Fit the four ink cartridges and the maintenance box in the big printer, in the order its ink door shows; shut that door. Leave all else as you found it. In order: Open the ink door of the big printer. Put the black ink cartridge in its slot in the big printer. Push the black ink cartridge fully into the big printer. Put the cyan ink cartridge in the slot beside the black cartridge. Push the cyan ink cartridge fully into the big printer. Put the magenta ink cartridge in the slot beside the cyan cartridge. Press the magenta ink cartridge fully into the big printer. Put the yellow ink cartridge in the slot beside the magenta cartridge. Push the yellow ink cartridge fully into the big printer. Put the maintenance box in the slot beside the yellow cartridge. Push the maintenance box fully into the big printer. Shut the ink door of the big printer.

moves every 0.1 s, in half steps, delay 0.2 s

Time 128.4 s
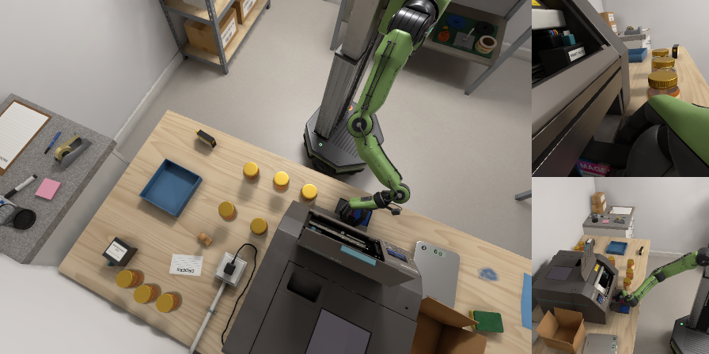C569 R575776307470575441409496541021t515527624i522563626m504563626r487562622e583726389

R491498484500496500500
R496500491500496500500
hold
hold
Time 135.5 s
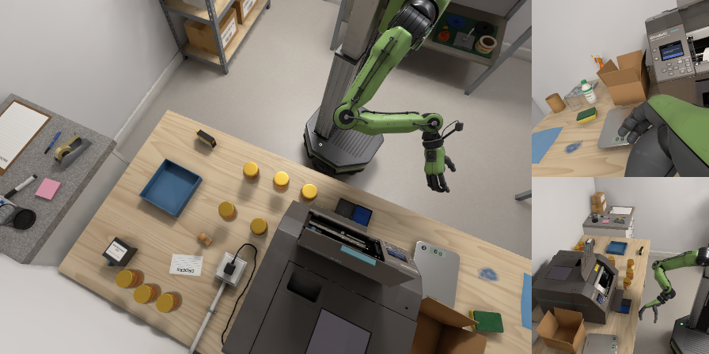C569 R660740342570561462451501413074t515502625i521592625m504591626r487592622e567721395

hold
B498500502
B492500509
B482500519
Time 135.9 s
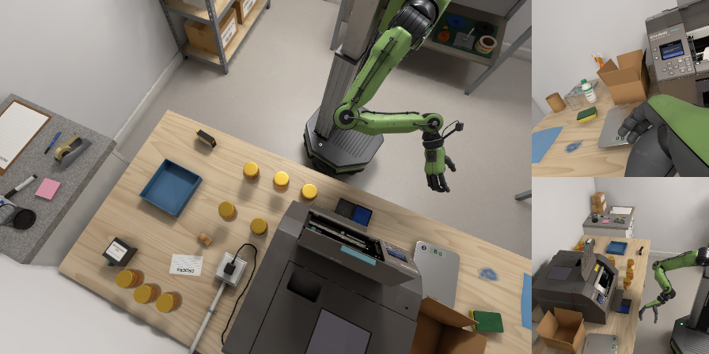C569 R661741342570561462451502413074t515502625i521592625m504591626r487592622e568722396

B472499529
B464499538
R499496504 B456498545
R502498502500500500500 B449498552
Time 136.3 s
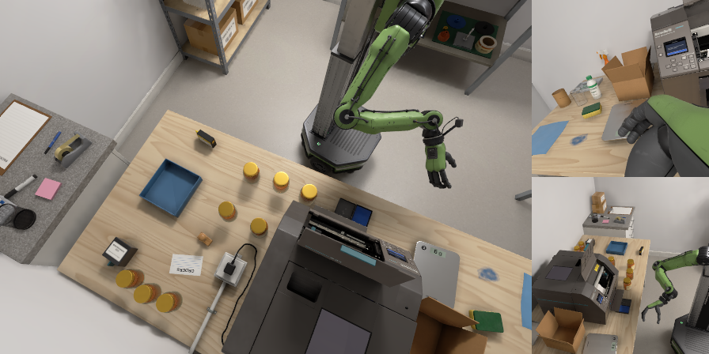C569 R664741349572561467457502410074t515502625i521592625m504591626r487592622e567722398

B443497559
B439496564
B435496569
R500500500 B432496570
